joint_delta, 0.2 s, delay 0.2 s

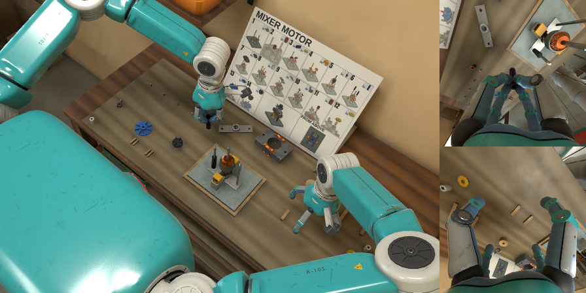R joints 103 69 -116 109 103 -58 -33, 436 -308 121, 1 0 -100, 9 100 0, 114, tips 0 -64 123, 64 0 123, 0 64 123, -64 0 123. L joints 112 31 -104 89 -63 66 -29, 455 48 180, 0 0 -100, -14 -99 0, 8, tips 0 11 123, 9 0 123, 0 -11 123, -13 0 124. Torso joints 500. Base. Camera -55 -352 1034, 45 31 -84, 64 -77 6

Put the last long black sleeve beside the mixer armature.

R500500500500500500500501t500500500i500500500m500500500r500500500 L542411592404535597339492t499488493i483501490m497517489r522501485 B500500500
